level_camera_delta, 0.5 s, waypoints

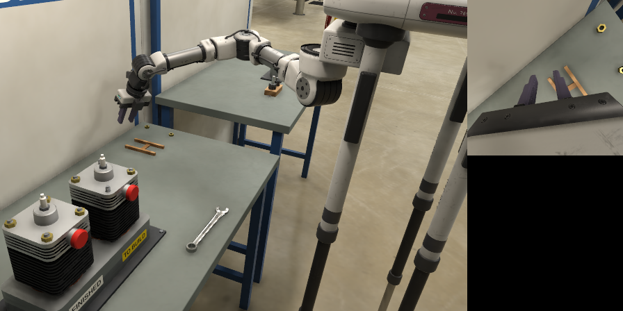R -337 588 1294, -35 92 18, 71 13 69, 32. Base. Camera 695, 4 48 88, 100 -8 0

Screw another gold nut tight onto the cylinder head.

R563561648522481502500
